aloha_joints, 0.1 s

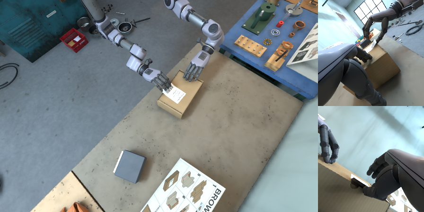R joints -3 -6 104 22 -11 -28, 586 -216 101, 82 5 -57, 57 4 82, 29, tips 14 24 124, 22 68 126, 5 69 125, -13 69 122, -33 70 110. L joints 47 -12 47 51 -81 -80, 620 -45 63, 4 -40 -91, -6 91 -40, 96, tips 15 12 123, 26 -104 125, 5 -107 125, -16 -106 122, -40 -102 103. Torso joints 445. Base. Camera 843 -496 802, -28 22 -93, 72 69 -5
[0.815, -0.217, 0.819, 0.890, -1.410, -1.404, 1.00, 0.015, 0.012, 0.123, 0.026, -0.104, 0.125, 0.005, -0.107, 0.125, -0.016, -0.106, 0.122, -0.040, -0.102, 0.103, -0.047, -0.109, 1.822, 0.392, -0.194, -0.496, 0.30, 0.014, 0.024, 0.124, 0.022, 0.068, 0.126, 0.005, 0.069, 0.125, -0.013, 0.069, 0.122, -0.033, 0.070, 0.110, 0.445, 0.000, 0.000, 0.000]

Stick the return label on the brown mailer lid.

[0.817, -0.225, 0.804, 0.856, -1.401, -1.397, 0.92, 0.015, 0.012, 0.123, 0.026, -0.106, 0.124, 0.005, -0.098, 0.127, -0.016, -0.106, 0.121, -0.039, -0.102, 0.104, -0.036, -0.107, 1.821, 0.385, -0.195, -0.483, 0.30, 0.015, 0.025, 0.124, 0.022, 0.068, 0.125, 0.005, 0.069, 0.125, -0.013, 0.069, 0.122, -0.032, 0.070, 0.110, 0.445, 0.000, 0.000, 0.000]
